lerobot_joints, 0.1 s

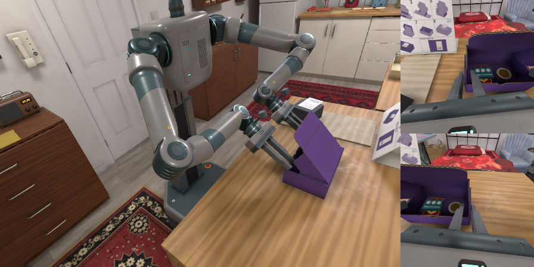R joints 58 34 -94 124 0 -89 100, 618 -101 900, 82 1 -57, -5 -99 -9, 22. L joints 76 27 -116 122 7 -91 119, 621 108 899, 83 0 -56, 6 -99 9, 22. Torso joints 766. Base. Camera 780 -709 1488, -57 58 -58, 77 62 -13
{"right_j1.pos": 57.9, "right_j2.pos": 33.8, "right_j3.pos": -94.2, "right_j4.pos": 123.9, "right_j5.pos": -0.3, "right_j6.pos": -89.4, "right_j7.pos": 100.0, "right_grip.pos": 17, "left_j1.pos": 75.6, "left_j2.pos": 26.8, "left_j3.pos": -115.9, "left_j4.pos": 122.5, "left_j5.pos": 6.8, "left_j6.pos": -90.8, "left_j7.pos": 118.6, "left_grip.pos": 17, "t1.pos": 765.9, "forward.pos": 0.0, "left.pos": 0.0, "turn_left.pos": 0.0}

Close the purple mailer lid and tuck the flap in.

{"right_j1.pos": 62.2, "right_j2.pos": 39.2, "right_j3.pos": -90.4, "right_j4.pos": 127.2, "right_j5.pos": 15.9, "right_j6.pos": -86.7, "right_j7.pos": 96.9, "right_grip.pos": 17, "left_j1.pos": 80.9, "left_j2.pos": 32.2, "left_j3.pos": -113.5, "left_j4.pos": 125.5, "left_j5.pos": 20.0, "left_j6.pos": -84.5, "left_j7.pos": 113.6, "left_grip.pos": 17, "t1.pos": 764.8, "forward.pos": 0.0, "left.pos": -0.1, "turn_left.pos": 0.0}
